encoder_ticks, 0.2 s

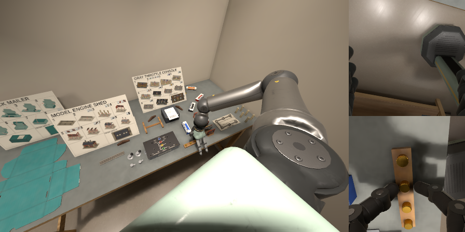R joints 83 72 -121 114 -56 -17 -43, 362 -391 30, 0 -1 -100, -99 16 0, 19, tips 0 -20 145, 23 95 136, 0 17 147, -23 96 135. L joints 12 146 -25 128 -48 37 -146, 317 483 384, 0 0 -100, 0 -100 0, 126, tips 0 76 145, 23 -74 147, 0 -74 147, -23 -74 147. Torso joints 867. Base. Head -34 49. Camera 118 -44 741, 54 -37 -75, -57 -82 0
2990,2866,675,3345,1407,1854,1561,19,0,-20,145,23,95,136,0,17,147,-23,96,135,2187,3705,1759,3506,1505,2473,382,126,0,76,145,23,-74,147,0,-74,147,-23,-74,147,867,0,0,2048,1656,2603

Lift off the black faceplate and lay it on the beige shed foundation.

2993,2870,676,3349,1403,1854,1562,19,0,-19,145,23,104,128,0,17,147,-23,102,130,2187,3705,1759,3507,1505,2473,382,126,0,76,145,23,-74,147,0,-74,147,-23,-74,147,867,0,0,2048,1656,2603
